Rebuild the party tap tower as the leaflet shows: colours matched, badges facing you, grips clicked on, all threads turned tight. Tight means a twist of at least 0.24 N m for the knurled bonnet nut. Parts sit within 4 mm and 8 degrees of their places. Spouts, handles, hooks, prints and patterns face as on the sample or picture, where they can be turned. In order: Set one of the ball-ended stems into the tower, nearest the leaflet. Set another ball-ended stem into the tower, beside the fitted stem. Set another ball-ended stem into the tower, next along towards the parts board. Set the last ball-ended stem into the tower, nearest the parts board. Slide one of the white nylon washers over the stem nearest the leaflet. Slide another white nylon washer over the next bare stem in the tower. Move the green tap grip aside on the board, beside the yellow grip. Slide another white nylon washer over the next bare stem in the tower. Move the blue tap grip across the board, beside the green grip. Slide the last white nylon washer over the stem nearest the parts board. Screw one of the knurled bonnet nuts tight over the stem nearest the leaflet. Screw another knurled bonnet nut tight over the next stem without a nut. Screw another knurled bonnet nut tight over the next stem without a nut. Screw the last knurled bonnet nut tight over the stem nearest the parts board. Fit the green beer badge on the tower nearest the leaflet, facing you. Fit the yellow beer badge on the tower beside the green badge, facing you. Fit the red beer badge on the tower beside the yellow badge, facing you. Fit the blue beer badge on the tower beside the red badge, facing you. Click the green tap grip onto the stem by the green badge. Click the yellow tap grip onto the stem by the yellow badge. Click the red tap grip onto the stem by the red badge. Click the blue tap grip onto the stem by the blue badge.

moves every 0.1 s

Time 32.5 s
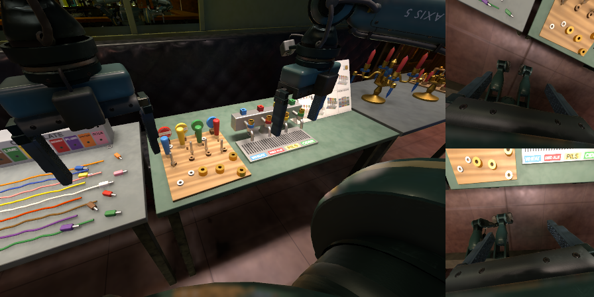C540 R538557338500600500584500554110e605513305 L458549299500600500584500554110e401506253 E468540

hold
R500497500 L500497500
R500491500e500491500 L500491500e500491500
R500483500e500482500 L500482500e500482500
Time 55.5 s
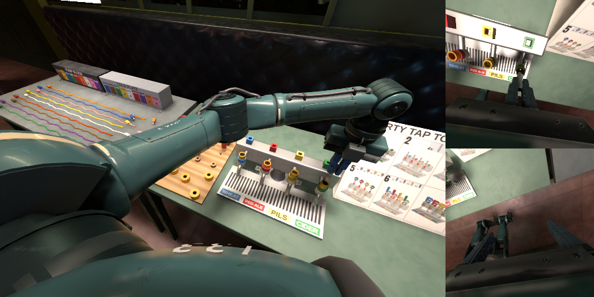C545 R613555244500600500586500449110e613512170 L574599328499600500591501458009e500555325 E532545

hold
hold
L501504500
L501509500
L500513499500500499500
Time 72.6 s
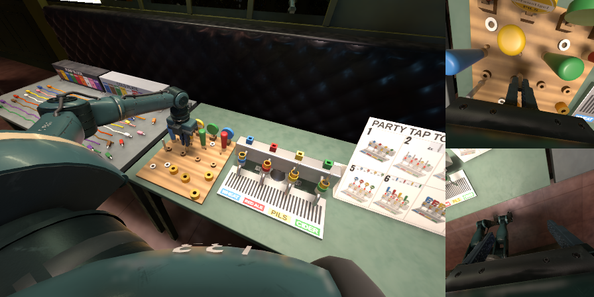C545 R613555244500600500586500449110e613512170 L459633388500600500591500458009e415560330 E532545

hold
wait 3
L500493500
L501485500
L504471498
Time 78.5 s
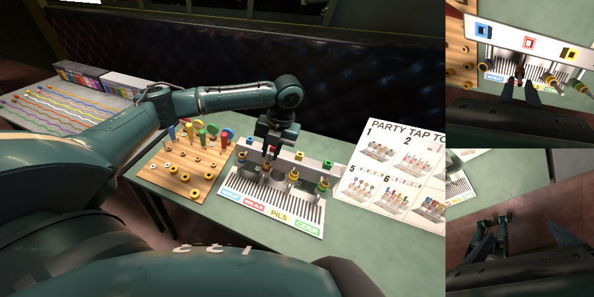C545 R613556244500600500586500449110e613512169 L534604347499600500591501458023e460558340 E532545

L481465509
L465477515e467487504
L454494520e455494501
L450507522e452501497
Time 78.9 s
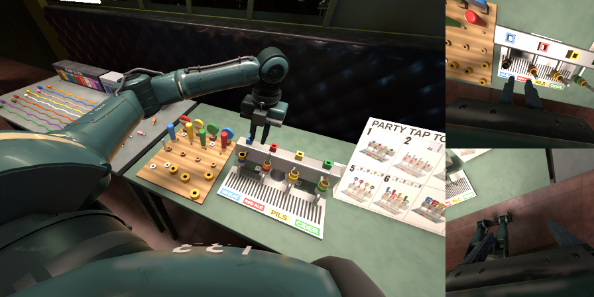C545 R613556244500600500586500449110e613512170 L522593352500600501591501458023e448553341 E532545

L449513522e453502494
L449514522
L449513522
L449513522
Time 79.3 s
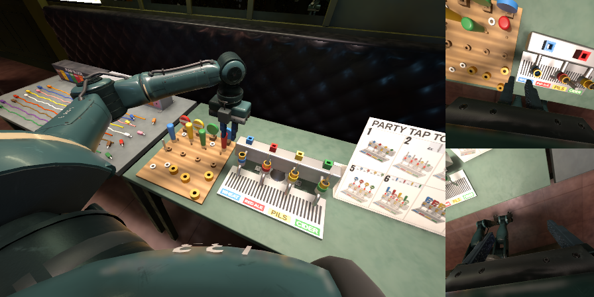C545 R613556244500600500586500449110e613512169 L500599362500600500591500458023e429553338 E532545

L449513523
L449513523
L449513522
L449513522
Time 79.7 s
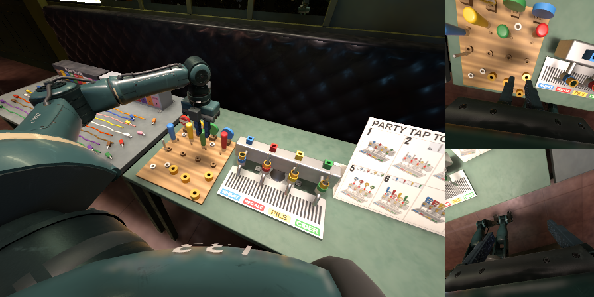C545 R613556244500600500586500449110e613512170 L478604371500600500591500458023e414553331 E532545

L448513522
L449513522
L449512522e482493488
L449513522
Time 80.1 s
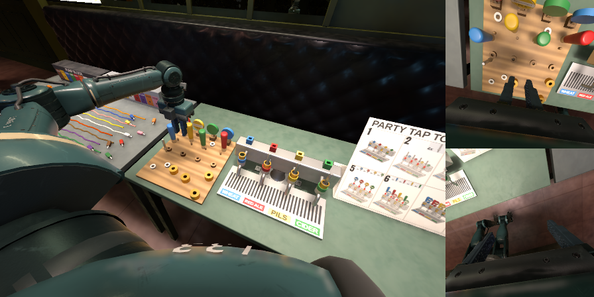C545 R613556244500600500586500449110e613512170 L456610380500600500591499458023e405551325 E532545

L452514521
L457516518
L468518514
L479520509
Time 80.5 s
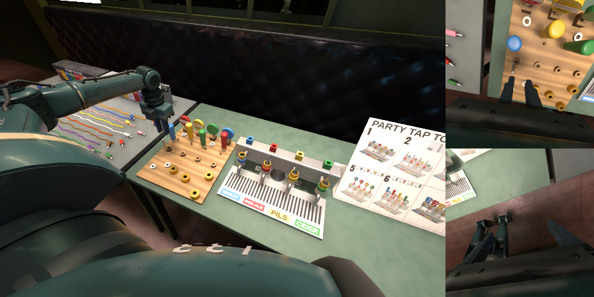C545 R613556244500600500586500449110e613512169 L439617388501600500591499458023e402551323 E532545

L489518504
L496512502
L500506500
hold
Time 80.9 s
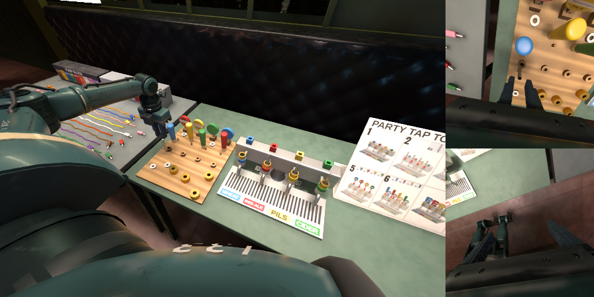C545 R613556244500600500586500449110e613512169 L436622389501600500591499458023e403552323 E532545

hold
L500500500
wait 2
L500506500
L500513500
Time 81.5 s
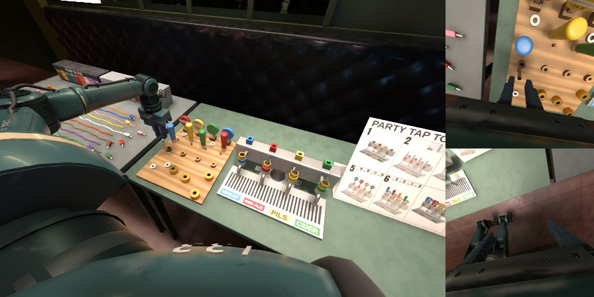C545 R613556244500600500586500449110e613512170 L436623389500600500591500459023e403553323 E532545

L500521500
L499524500
L500520500
L500513500
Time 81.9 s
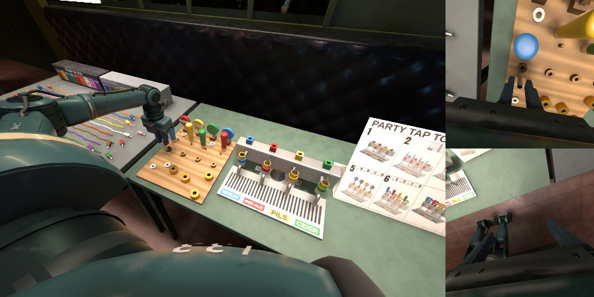C545 R613556244500600500586500449110e613512169 L436632389500600500591500459023e404556324 E532545

hold
hold
L500500500
L500500500500500500477
hold
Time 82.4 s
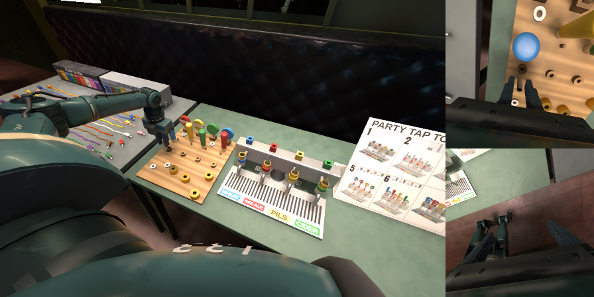C545 R613556244500600500586500449110e613512170 L436633389500600500591500459022e405556324 E532545

hold
hold
hold
hold
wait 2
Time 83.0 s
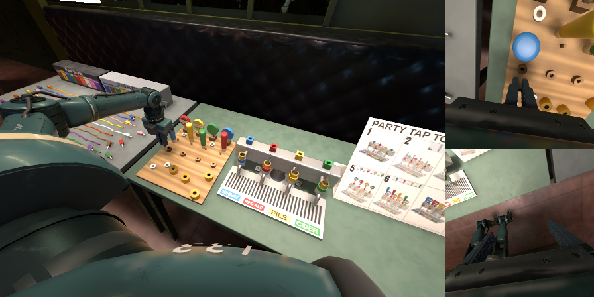C545 R613556244500600500586500449110e613512170 L436633389500600500591500459009e405556324 E532545

L500494500
L501486500
L507474498
L515465494
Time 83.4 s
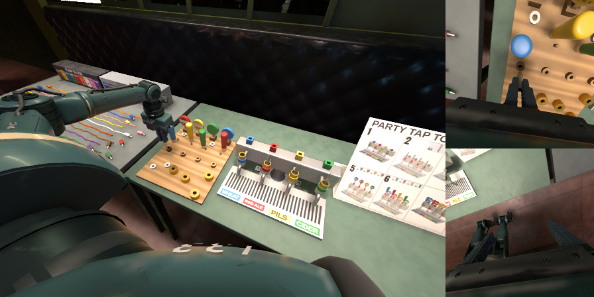C545 R613556244500600500586500449110e613512169 L438626388500600500591500459009e404554323 E532545

L528466488
L539472484e503492504
L547478481
L549481480
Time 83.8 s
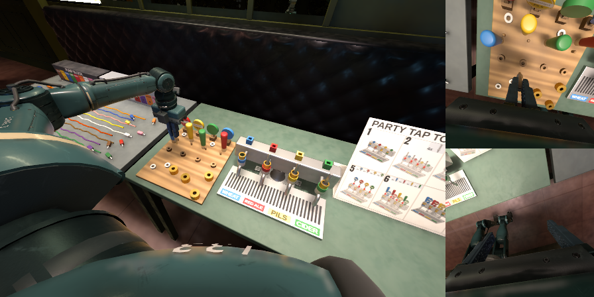C545 R613556244500600500586500449110e613512170 L454614381500600500591500458009e404551324 E532545

L549483479
L549483480
L550483480
L550483479
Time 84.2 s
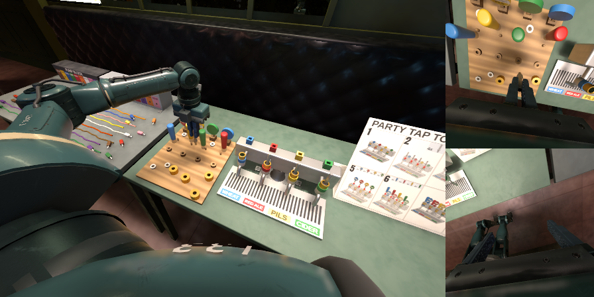C545 R613556244500600500586500449110e613512170 L472608374500600500591500458009e412553330 E532545

L549482479e527500515
L548483480e530499515
L549483480e534499515
L549483479
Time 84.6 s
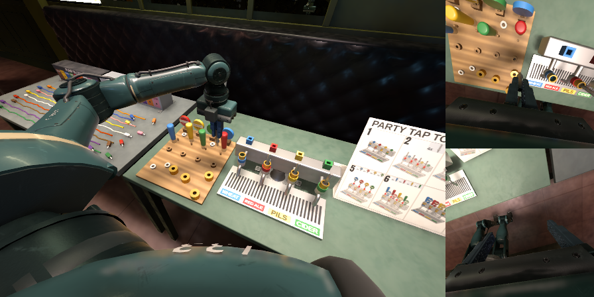C545 R613556244500600500586500449110e613512170 L496599364499600500591501458009e424553336 E532545

L547485480
L543488482
L534497486
L525506489
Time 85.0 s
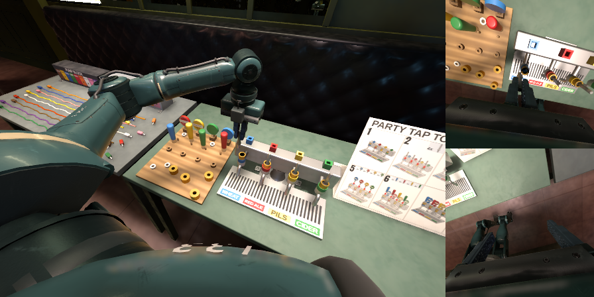C545 R613556244500600500586500449110e613512170 L512596357499600500591501458009e439553340 E532545

L513511494
L505510498
L501506500
hold
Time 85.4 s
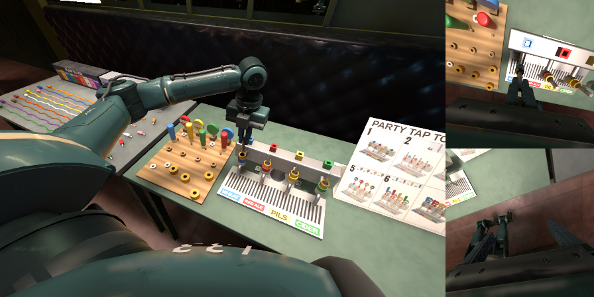C545 R613556244500600500586500449110e613512169 L515600356499600500591501458009e442555340 E532545

hold
L500504500
L500508500
L500512500
L500514500
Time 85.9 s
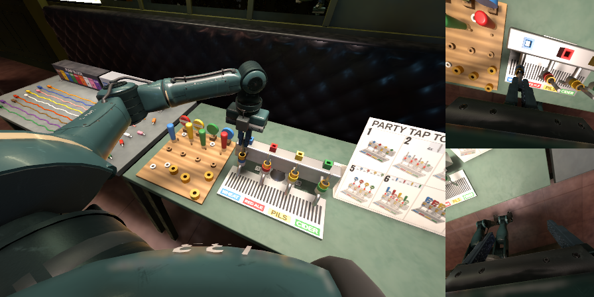C545 R613556244500600500586500449110e613512169 L515602356499600500591501458009e442556340 E532545

L500515499
L500515499
L500512500
L500509500
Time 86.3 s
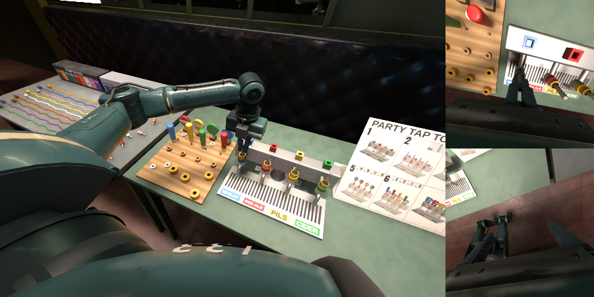C545 R613556244500600500586500449110e613512169 L515609356499600500591501458009e442559339 E532545

L500504500
hold
hold
L500502500500500500514
hold
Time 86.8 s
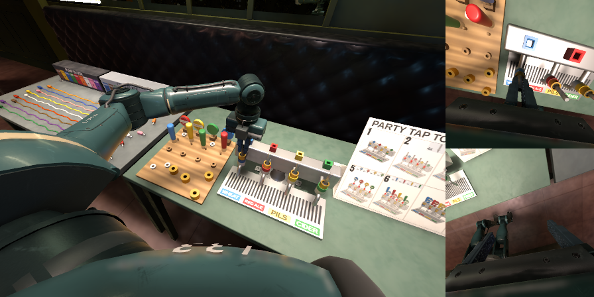C545 R613556244500600500586500449110e613512170 L515609356499600500591501458009e442559340 E532545

hold
hold
hold
hold
